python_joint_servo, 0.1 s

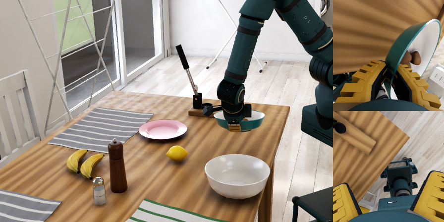R joints -39 38 -10 77 -11 76 35, 542 59 404, 0 0 -100, 0 -100 0, 87. L joints 83 13 0 132 40 45 -66, 190 455 157, 45 -39 -80, 65 -48 59, 4. Torso joints 98. Camera -1008 1229 770, 85 -37 -37, -41 -91 -4
right.servo_j([-0.678, 0.668, -0.169, 1.337, -0.200, 1.331, 0.602])
right.gripper.move(0.087)
left.servo_j([1.448, 0.228, 0.004, 2.298, 0.695, 0.787, -1.149])
left.gripper.move(0.004)
torso.move(0.098)

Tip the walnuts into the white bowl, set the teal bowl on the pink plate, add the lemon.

right.servo_j([-0.678, 0.666, -0.169, 1.340, -0.201, 1.329, 0.602])
left.servo_j([1.531, 0.200, -0.068, 2.304, 0.689, 0.827, -1.194])
left.gripper.move(0.000)
